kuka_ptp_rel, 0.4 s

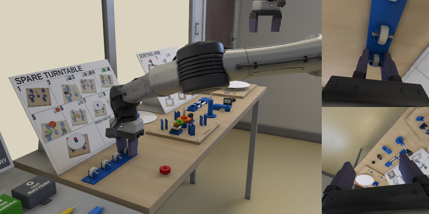R joints 115 -3 -94 63 -66 97 -113, 532 101 1175, 0 0 -100, 0 100 0, 94. L joints 63 84 -85 72 94 -68 -63, 393 701 822, 0 0 -100, 77 64 0, 29. Torso joints 286. Base. Camera -443 905 1217, 90 -34 -29, -36 -93 -1

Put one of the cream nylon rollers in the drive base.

R: PTP_REL {A1 0.01, A2 0.07, A3 -0.01, A4 0.06, A5 -0.01, A6 0.02, A7 -0.02}
L: PTP_REL {A1 3.51, A2 2.69, A3 3.64, A4 7.77, A5 -2.97, A6 -6.75, A7 1.46}
L: GRIP(16.4)
